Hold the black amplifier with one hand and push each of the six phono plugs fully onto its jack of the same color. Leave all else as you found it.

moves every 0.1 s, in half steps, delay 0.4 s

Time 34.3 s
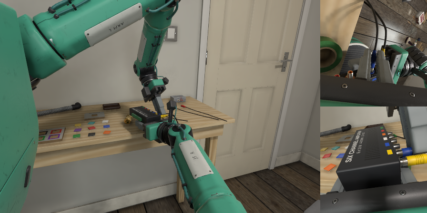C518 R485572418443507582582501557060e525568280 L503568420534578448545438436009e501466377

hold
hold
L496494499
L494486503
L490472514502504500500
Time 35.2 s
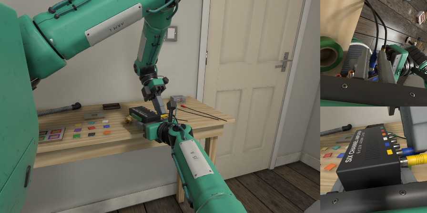C518 R484572418443507582582501557060e525568279 L503567421534578448545438436014e500466377

L472508583531566493500e495524535
L472508583533568493503e497524531
L472508583533568493500e496522529
L474508583533566493500e496518525
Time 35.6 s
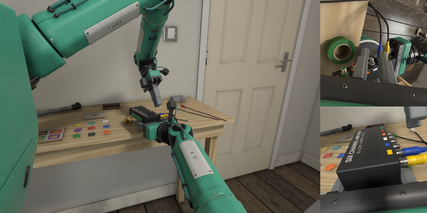C518 R484572418443507582582501557060e525568279 L498561431526583450529444423017e498465381

L476510582533566493500e493514523
L478514580533564493503e490512526
L478518582531560493500
L478524582529556494500
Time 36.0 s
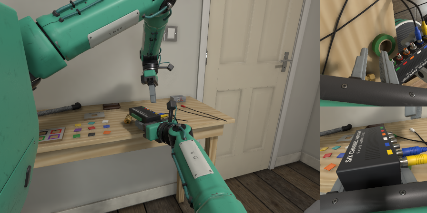C518 R484572418443507582582501557060e525568279 L493563449508592462483464408020e496469387

L478534582525550494500
L480534572522540497500
L487526548516526498500
L494514525510516497500
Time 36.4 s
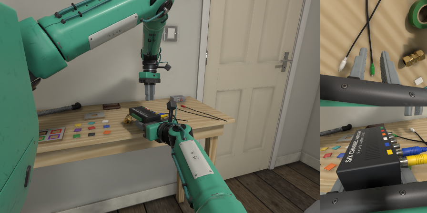C518 R484572418443507582582501557060e525568279 L488567468500599483440486421023e494471393

hold
hold
hold
hold
